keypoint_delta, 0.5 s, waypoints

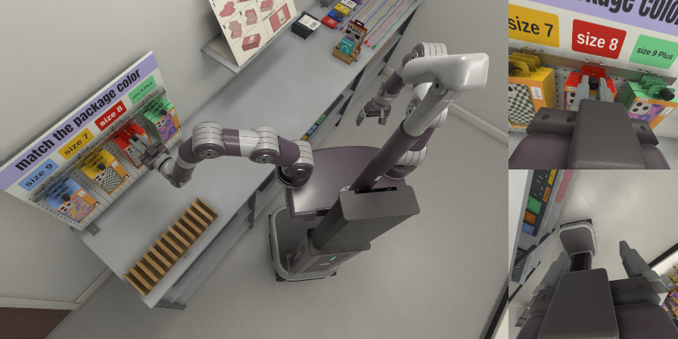R 548 1220 802, 0 100 0, 99 0 10, 94. L -410 1039 589, -77 -3 63, 63 0 77, 19. Base. Camera 1435, 2 91 42, 100 -2 0

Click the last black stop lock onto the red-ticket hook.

R502500498 L490498510487499485511499514 B500500501
